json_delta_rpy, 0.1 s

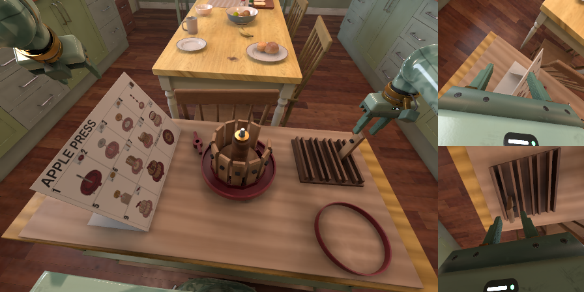R 607 -402 178, 0 0 -100, -5 100 0, 40. L 557 424 334, 52 24 -82, 43 -90 1, 72. Base. Head 7 52. Camera 161 9 596, 62 7 -78, 12 -99 0

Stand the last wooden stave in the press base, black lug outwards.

{"right": {"position": {"x": -0.4, "y": 0.0, "z": -9.9}, "rotation": {"roll": -0.2, "pitch": 0.1, "yaw": 0.0}}}
